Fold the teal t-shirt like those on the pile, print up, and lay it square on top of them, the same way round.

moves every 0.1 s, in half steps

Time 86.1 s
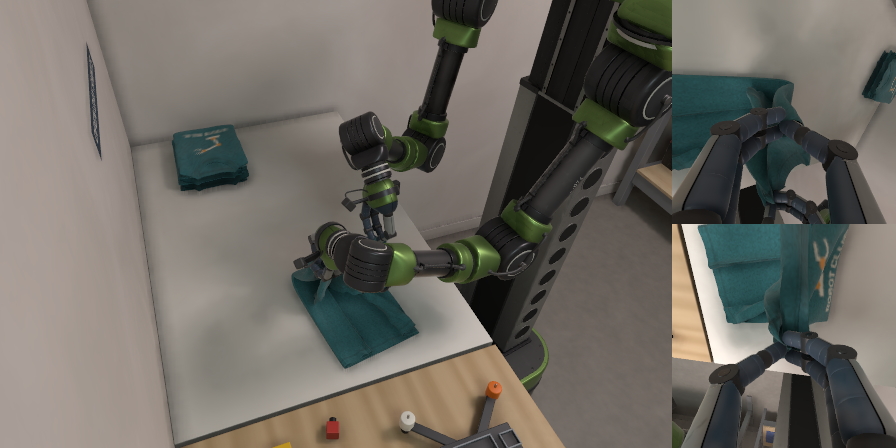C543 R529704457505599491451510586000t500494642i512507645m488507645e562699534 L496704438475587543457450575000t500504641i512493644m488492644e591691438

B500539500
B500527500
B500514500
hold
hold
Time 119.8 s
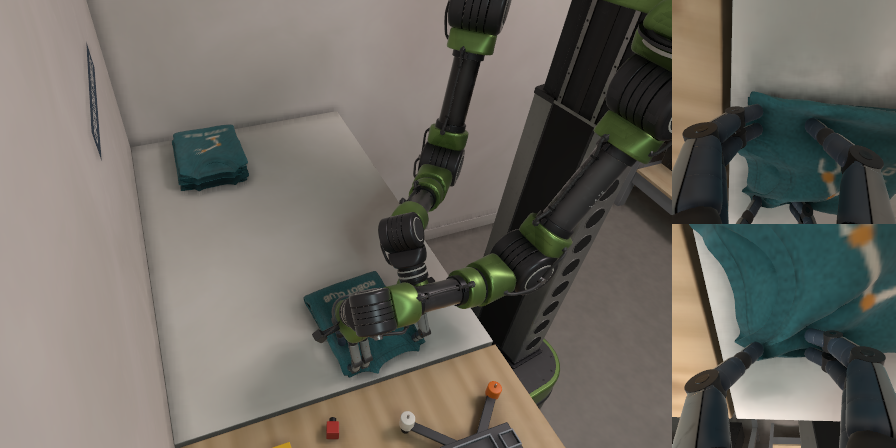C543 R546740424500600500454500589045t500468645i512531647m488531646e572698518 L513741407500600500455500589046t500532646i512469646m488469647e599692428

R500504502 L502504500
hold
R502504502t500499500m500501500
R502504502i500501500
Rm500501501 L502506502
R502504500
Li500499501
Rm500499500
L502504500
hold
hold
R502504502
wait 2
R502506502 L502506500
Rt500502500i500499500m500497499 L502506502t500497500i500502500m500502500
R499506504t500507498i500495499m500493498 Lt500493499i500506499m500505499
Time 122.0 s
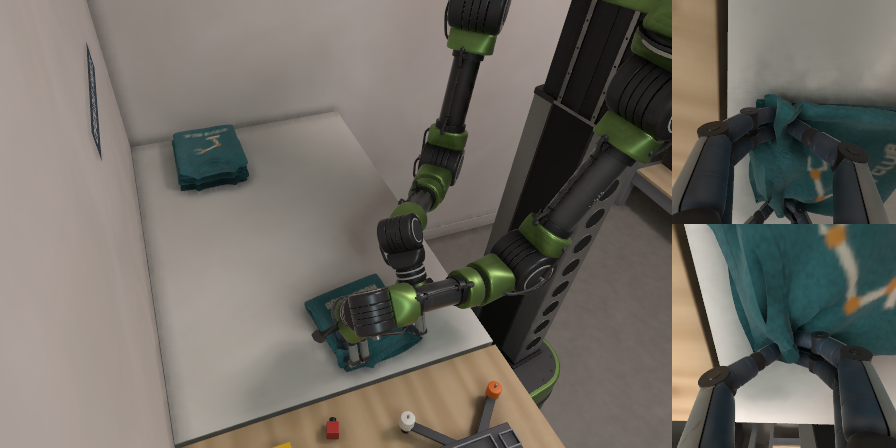C543 R545741424500600500454500589009t500489640i512516643m488513643e572699518 L513742407500600500455500589010t500512640i512485643m488485643e598692428

Rt500498503i500498501m500500502 L499504506t500502503i500501502m500500502
R501506506m500501502 Lt500503502i500500501
Rt500495503i500502502m500504502 L499506506t500505502i500497501m500498501
R499506506t500493503i500504502m500505502 Lt500507502i500496501m500496501
R499506506t500493503m500506502 L499506506t500507503i500496502m500496502
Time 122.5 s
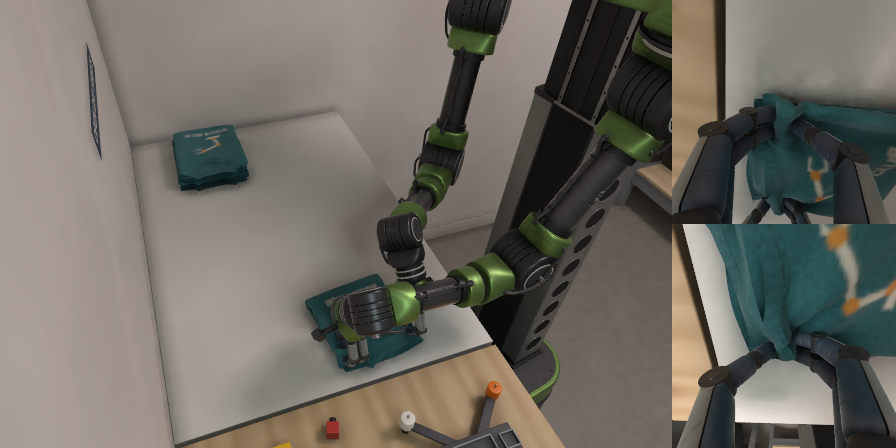C543 R545741425500600499454501589017t500483644i512516644m488517646e572699519 L512741408500600500455500589017t500517643i512483645m488482645e598691429

Rt500496502i500503502m500503501 L501504506t500503502i500499501m500499501
R499508506t500500501m500499500 L501506506t500497500i500502500m500503500
R498508508t500506498i500498500m500495498 L501506506t500491497i500508498m500508498
Rt500512495i500493498m500489497 L499506506t500484494i500513496m500513496
R500506508t500519492i500488496m500485495 L499506506t500483492i500514495m500515495
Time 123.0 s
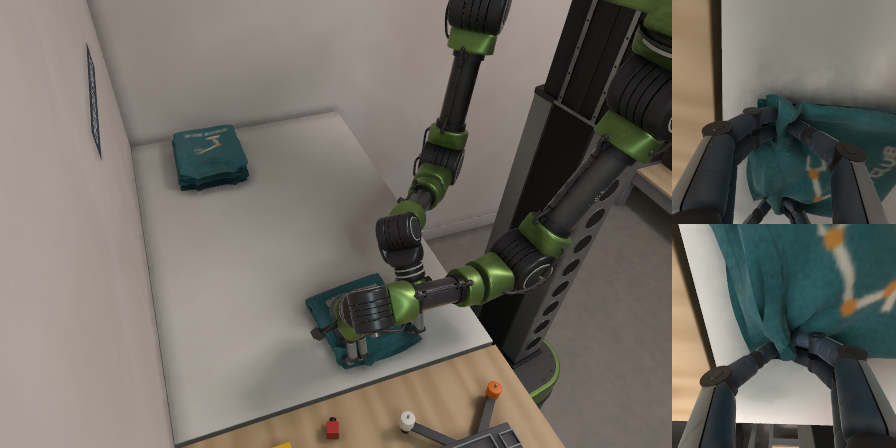C543 R545741426500600499454501589008t500487642i512513644m488512644e572699519 L512742409500600500455500589006t500511642i512487644m488487645e598691429

R500504508t500517492i500488496m500487495 L499504506t500486494i500512496
R498504508t500515493i500488496m500489496 L501504506t500486493i500513495m500513495
R499506506i500488496 L501504506m500513495
R499506506 L500504508t500486493i500513495
R498506508i500488496 L498504508
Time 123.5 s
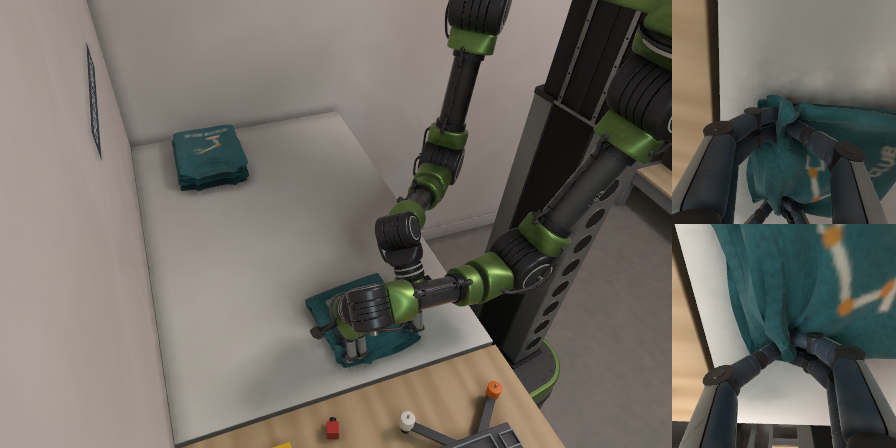C543 R544741426500600499454501589003t500490642i512512644m488508644e573699520 L512742409500600500455500589005t500510642i512488644m488488645e598691429

L498506508m500513495
R498506508t500515493m500490496
R498506508 L499504506
R498506508 L499504506
Ri500488496
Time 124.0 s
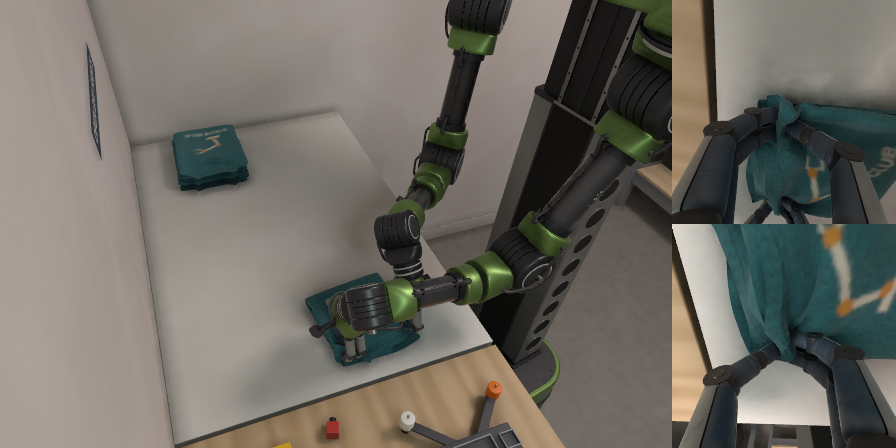C543 R544741427500600499454501589003t500490642i512512644m488508644e573699520 L511742410500600500455500589005t500510642i512488644m488488644e598691429

hold
L501506504
hold
hold
L501504504
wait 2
R499502506 L501500504
R498496508 L499494504
R498486508 L499484506
R498474510 L498472508
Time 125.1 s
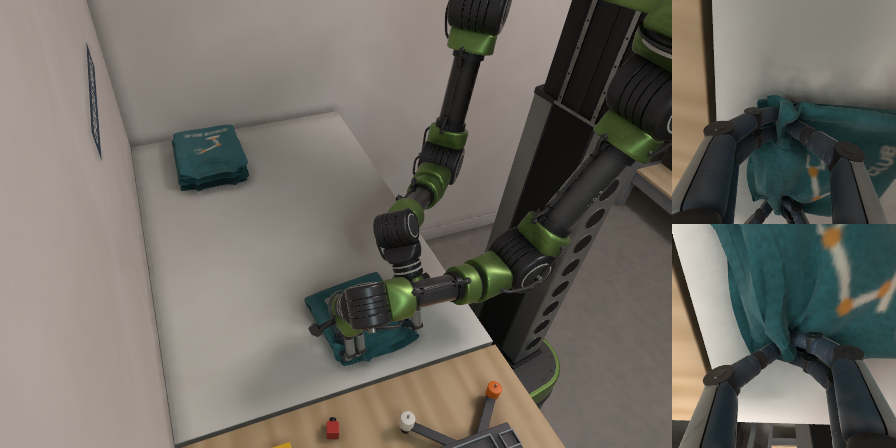C543 R544741428500600499454501589002t500490642i512512644m488508644e573699521 L511741411500600500455500589004t500510642i512488644m488488644e598691429

R498466510i500487495 L498462510t500485493i500513495
R498460510502500500500t500515493m500490496 L498458510
R498458510 L498456510m500513495
R496456507 L496458509i500514495
R496458507t500516493 L496458509
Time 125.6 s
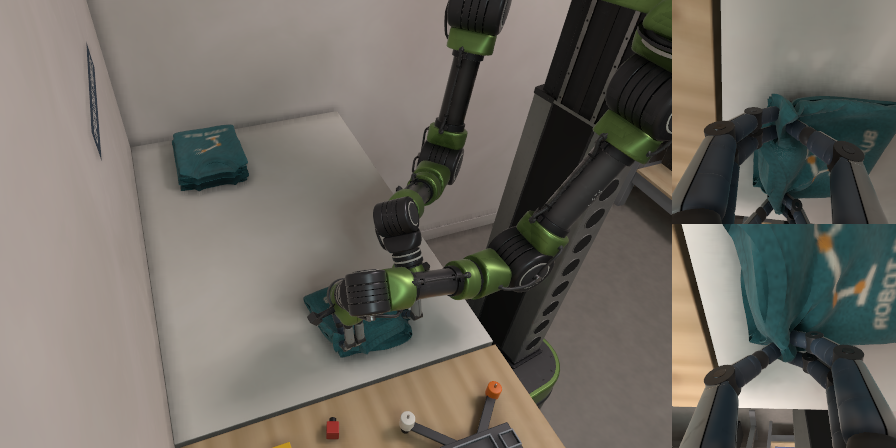C543 R543734429500600500454500589002t500490642i512512644m488508644e572699520 L511734412500600500455500589004t500510642i512488645m488489645e597691430

R496460507 L496458507t500485493
R498466508500500498500i500486495m500489495 L498466508i500514494m500513494
R499474506t500516492 L499474506t500484493
hold
Ri500485494m500488495 L502492502m500514494
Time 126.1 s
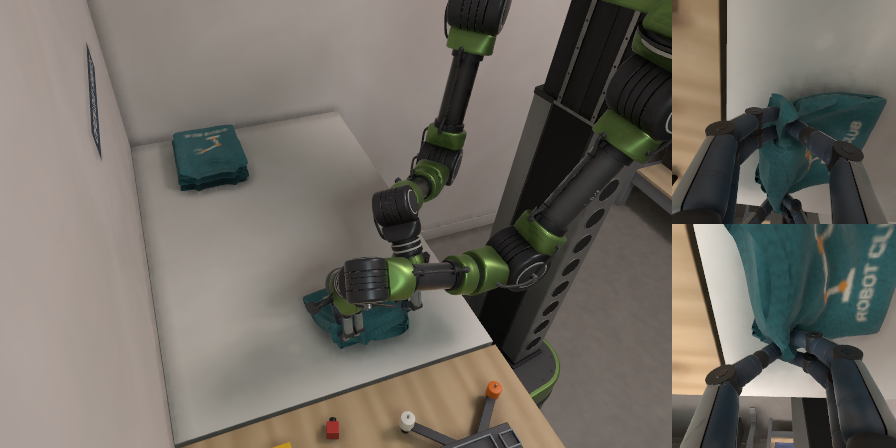C543 R542727430501600500454500589002t500491643i512512645m488508644e571699519 L510727413500600500455500589004t500510642i512488645m488489645e596690430

Lt500484492i500515494
hold
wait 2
R502496502t500517492 L502496500
R502486502e500486498 L502486500e500486498
R502472502e500472498 L502470500e498472500
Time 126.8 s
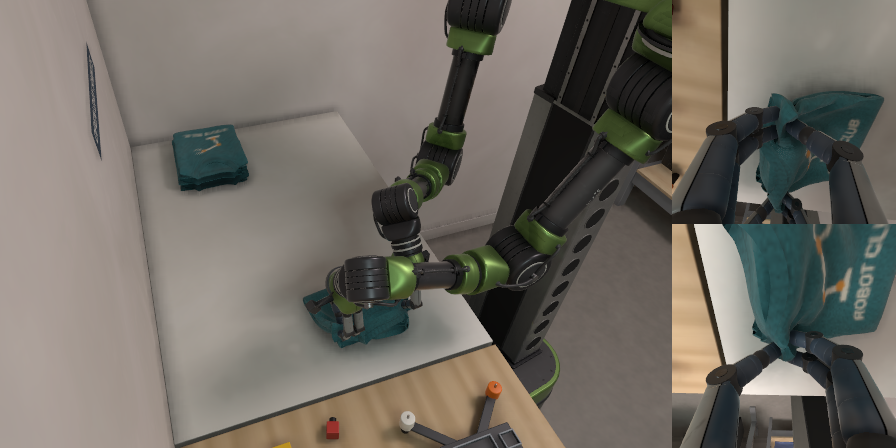C543 R542726430501600501455500589002t500491643i512512645m488508644e571698519 L510726413500600500455500589004t500510643i512488645m488489645e596690430

R502454500t500517491e498456498 L502454502e498456500
R502440502e499448496 L502440502e498448500
R502432502e497444495 L502432502e497444497
R502436502e497444495 L500434502e497442497
R502440500e498444498 L500438502e497442497
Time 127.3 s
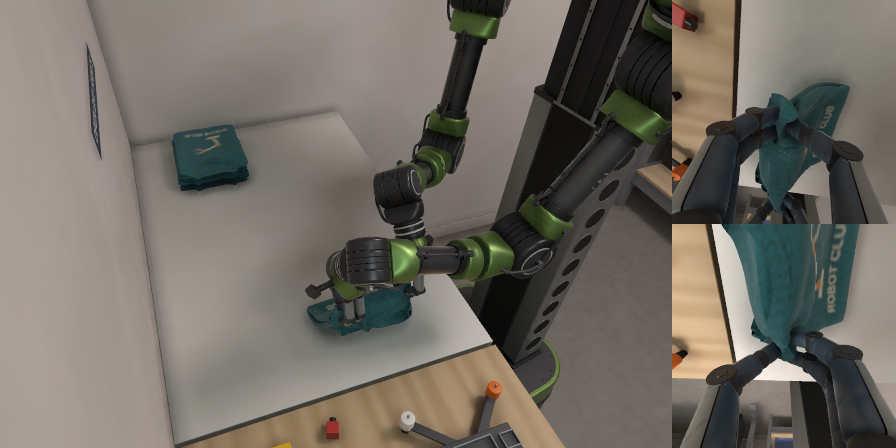C543 R542714430501600500454500589002t500491643i512512645m488508644e571689519 L510714413500600500455500589004t500510643i512488645m488489645e595680430

R502442500e498444498 L500442502e498442498
R502444500e498444498 L502444500e500444498
R502444502e498444498 L502444500e500444498
R502446502e500444500 L502446500e500444498
R502444502e498444498 L502444502e498444500
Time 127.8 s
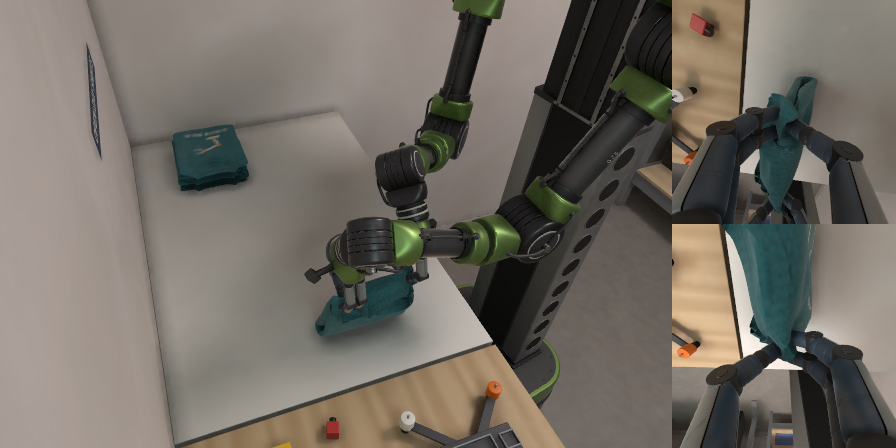C543 R542703430501600500454500589002t500491643i512512645m488508644e571678518 L510703413500600500455500589004t500510643i512488645m488489645e595669429

R502446502e498444498 L502446502e500444500
R502446502e498444498 L502446502e500444500
R502452500e500444500 L502450502e500444500
R502462500e502450502 L502462502e502450500
hold
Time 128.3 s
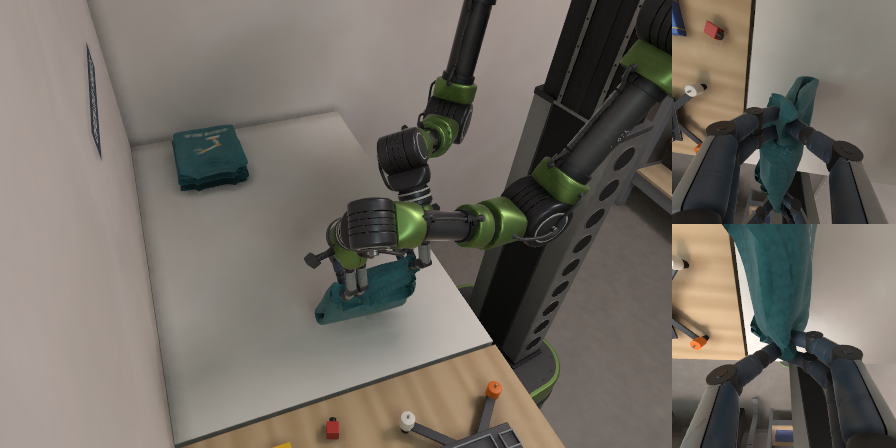C543 R542694430501600500455500589002t500491643i512512645m488508644e571667519 L510694413500600500455500589004t500510643i512488645m488489645e595659430

hold
hold
L502496500
hold
hold
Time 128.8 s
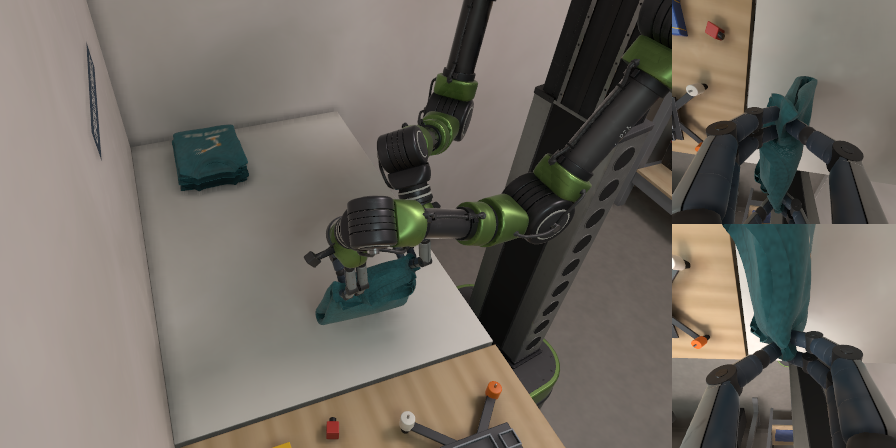C543 R542693430501600501455500589002t500491643i512512645m488508644e571665519 L510693413500600500455500589004t500510643i512488645m488489645e596657430

hold
hold
hold
hold
hold
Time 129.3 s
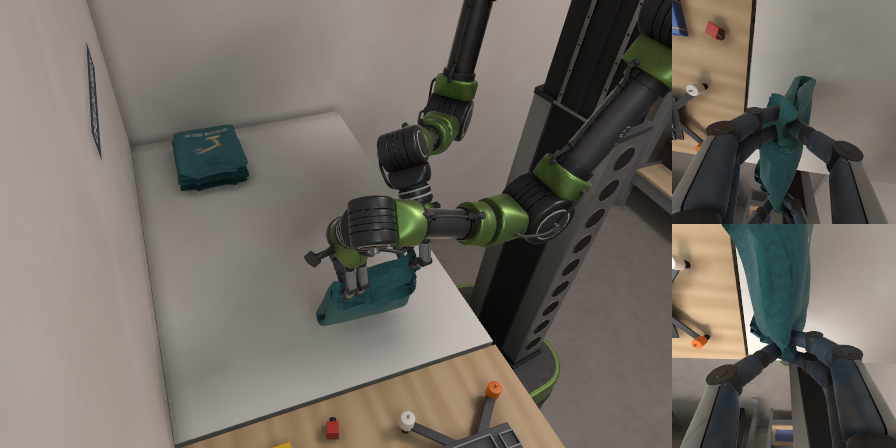C543 R542693430501600500455500589002t500491643i512512645m488508644e571665519 L510693413500600500455500589004t500510643i512488645m488489645e596657430

hold
hold
hold
hold
hold
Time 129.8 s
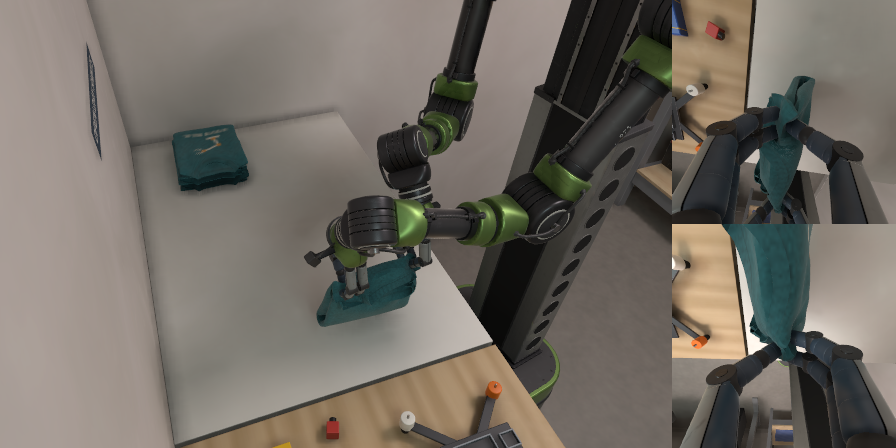C543 R542693430501600500455500589002t500491643i512512645m488508644e571665519 L510693413500600500455500589004t500510643i512488645m488489645e596657430

hold
hold
hold
R498496502 L500494500502498502500
R495492503502500502500 L498492498503496503500
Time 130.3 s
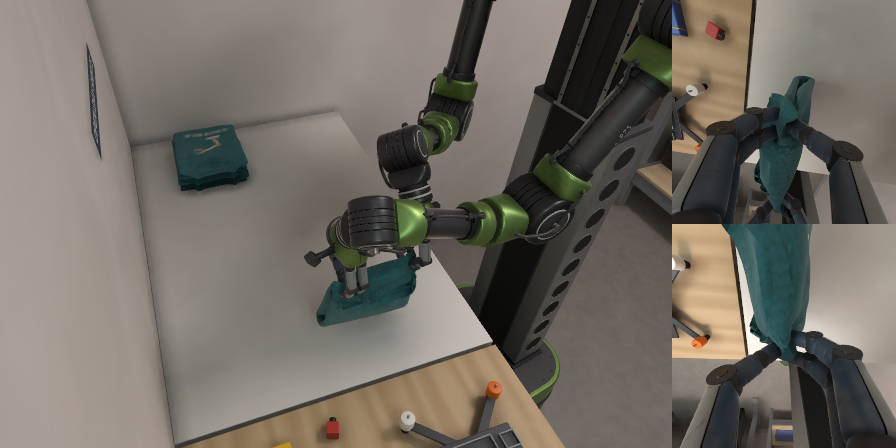C543 R542693430501600501455500589002t500491643i512512645m488508644e571665519 L510693413500600501454499589004t500510643i512488645m488489645e596657430

R489486502 L498486491505490505500
R484480500503500505500 L495480487508486508500
R478472499505500505500 L492472482510482508500
R474468498505500507500 L491468477514480511500
R472466498505500507500 L489466475514478511500
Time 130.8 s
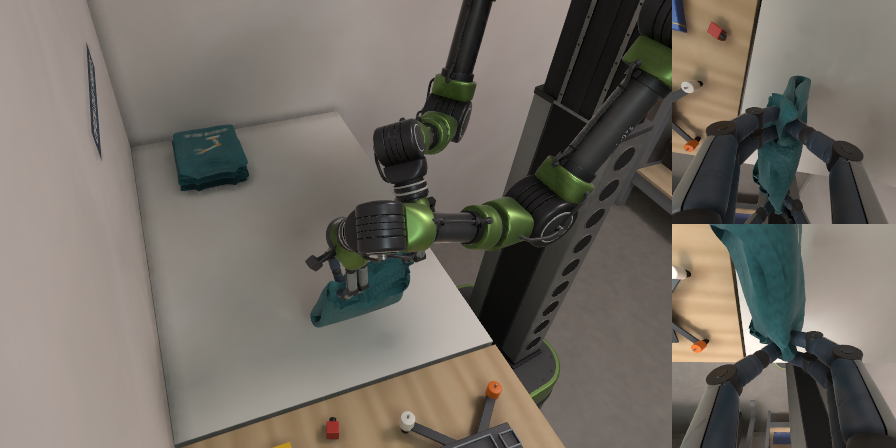C543 R538689430497600503455496589002t500491643i512512645m488508644e569664516 L508689410494600507445491583004t500510643i512489645m488489645e596657428

R469466499505498507500 L489466475514476511500
R469464499505498507500 L489466475513476513500
R469466499505498507500 L489464475515476514500
R469466499507500508500 L489464475515476514500
R471466500507500508500 L489466475516476512500
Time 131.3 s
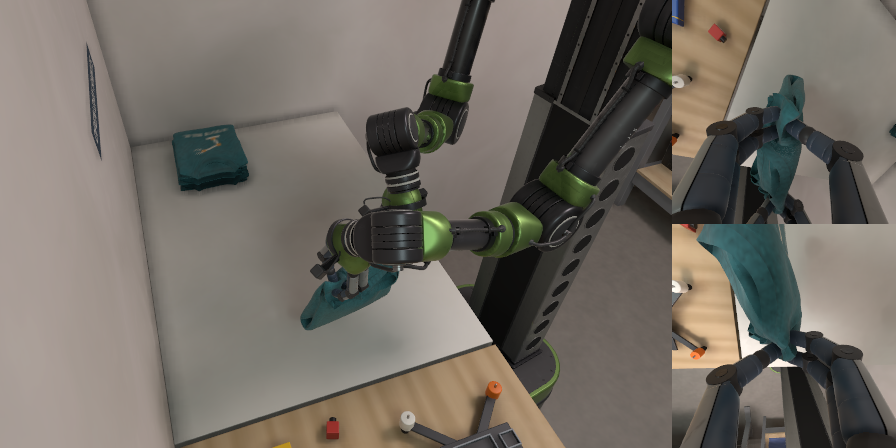C543 R532682430493600507454491588002t500491643i512512645m488508644e566661511 L505682405484598515434478572003t500510643i512489645m488489645e598657425

R471468500505500507500 L491468477514478511500
R475470501505498505500 L492472480512480511500
R481478502503498505500 L495478485508484508500
R487482501 L498484491507488506500
R493490503502500502500 L499490496
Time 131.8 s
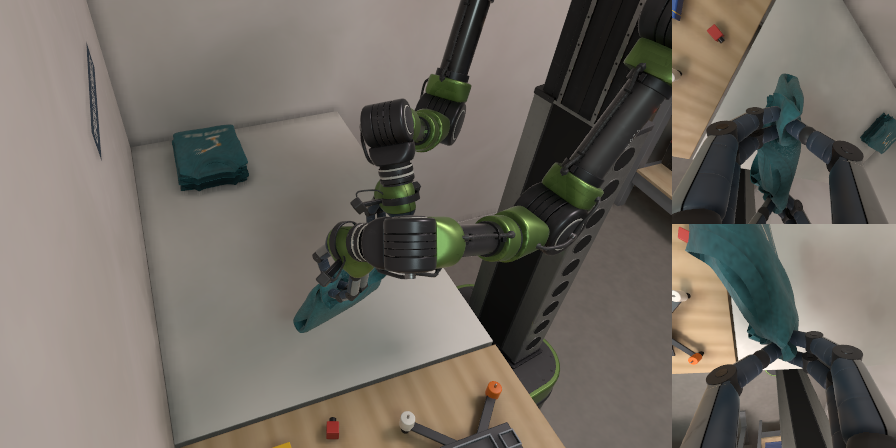C543 R527678429489599509454487588002t500491643i512512645m488508644e563659507 L503678401476595520428469562003t500510643i512489645m488490645e599657423

hold
hold
hold
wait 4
B502495496
B505486488
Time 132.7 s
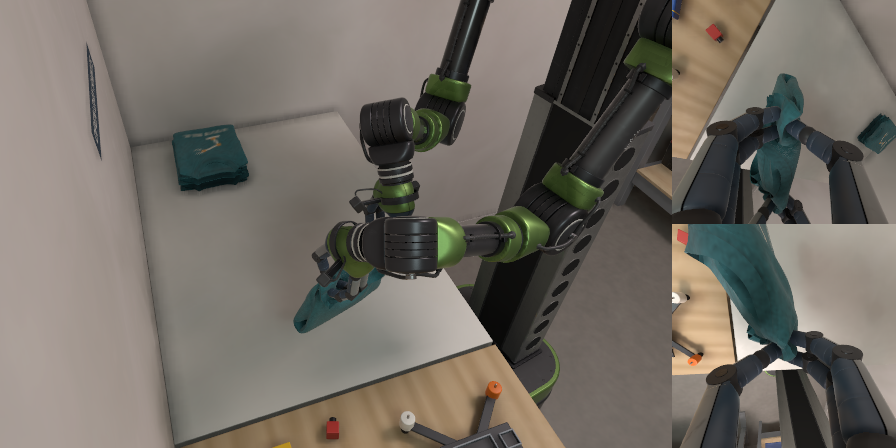C543 R526677430489599510455486588002t500491643i512512645m488508644e562659507 L503677401476595521428468561003t500510643i512489645m488490645e598657423

L497498505 B509476480
B513468472
B516459464
B518451458
B520446454
